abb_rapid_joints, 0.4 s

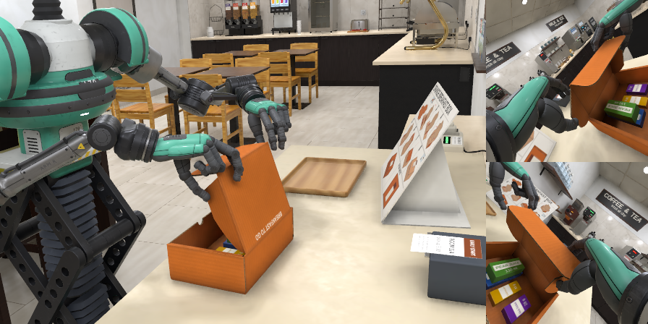R joints 10 37 -13 122 44 -47 -2, 504 -138 192, 44 26 -86, 72 47 51, 54, tips 14 12 125, 24 85 125, 6 79 125, -10 41 62, -21 40 58. L joints 27 49 -33 117 54 -38 2, 508 94 197, 38 -33 -86, -64 58 -51, 55, tips 15 -11 124, 23 -80 125, 6 -82 126, -10 -40 67, -22 -39 60. Torso joints 355. Base. Camera 943 -921 495, -43 86 -28, 90 43 -5
T_ROB_R: MoveAbsJ [9.9,37.4,-12.9,121.7,44.1,-46.9,-2.1], vmax, fine, tool0;
T_ROB_R: g_MoveTo 54.3;
T_ROB_R: Set_thumb [13.6,12.4,124.6];
T_ROB_R: Set_index [23.7,84.7,125.4];
T_ROB_R: Set_middle [6.3,78.8,125.0];
T_ROB_R: Set_ring [-9.6,41.1,61.6];
T_ROB_R: Set_little [-21.2,39.6,58.3];
T_ROB_L: MoveAbsJ [26.6,48.7,-32.6,116.9,53.7,-37.7,1.9], vmax, fine, tool0;
T_ROB_L: g_MoveTo 54.5;
T_ROB_L: Set_thumb [15.0,-11.4,124.2];
T_ROB_L: Set_index [23.4,-79.9,125.1];
T_ROB_L: Set_middle [6.4,-82.1,125.5];
T_ROB_L: Set_ring [-9.9,-40.1,66.5];
T_ROB_L: Set_little [-21.5,-38.8,60.0];
Set_torso [354.7];
Set_base [0.0,0.0,0.0];

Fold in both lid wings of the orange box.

T_ROB_R: MoveAbsJ [10.3,37.1,-13.8,119.4,45.6,-46.5,-2.9], vmax, fine, tool0;
T_ROB_R: g_MoveTo 51.7;
T_ROB_R: Set_thumb [14.7,13.2,124.6];
T_ROB_R: Set_index [23.8,81.3,125.4];
T_ROB_R: Set_middle [6.3,78.6,125.0];
T_ROB_R: Set_ring [-9.5,40.7,64.6];
T_ROB_R: Set_little [-20.8,39.7,58.4];
T_ROB_L: MoveAbsJ [27.8,46.1,-31.5,115.9,48.8,-39.6,6.1], vmax, fine, tool0;
T_ROB_L: g_MoveTo 54.7;
T_ROB_L: Set_index [23.4,-80.9,125.1];
T_ROB_L: Set_middle [6.5,-82.3,124.8];
T_ROB_L: Set_ring [-9.9,-40.4,66.8];
T_ROB_L: Set_little [-21.5,-38.9,59.3];
Set_base [0.0,0.1,0.0];
